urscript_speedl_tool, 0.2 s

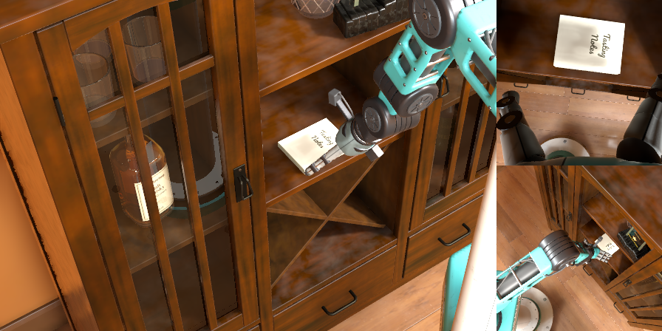R 109 1146 1097, -34 83 45, 74 -6 67, 106, tips 0 -77 113, 19 86 109, 0 84 110, -19 86 109. Camera 1224, -4 73 68, 100 5 0

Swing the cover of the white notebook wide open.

speedl(in_tool([0.068, 0.053, 0.133, -0.15, 0.01, 0.42]), a=5)
rq_move(0)
set_thumb([0.000, 0.000, 0.000])
set_index([0.000, 0.000, 0.000])
set_middle([0.000, 0.000, 0.000])
set_ring([0.000, 0.000, 0.000])
